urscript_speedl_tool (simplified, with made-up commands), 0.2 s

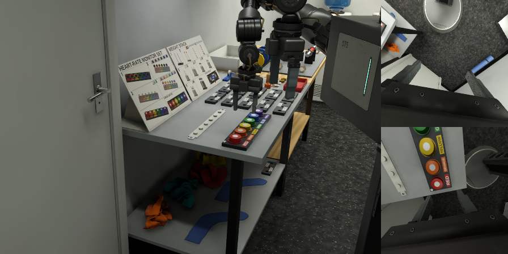R 210 498 1371, 1 100 0, 92 -1 -40, 60. L 225 272 911, 0 100 0, 11 0 -99, 110. Base. Camera 656, 1 39 92, 100 -2 0

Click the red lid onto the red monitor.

halt
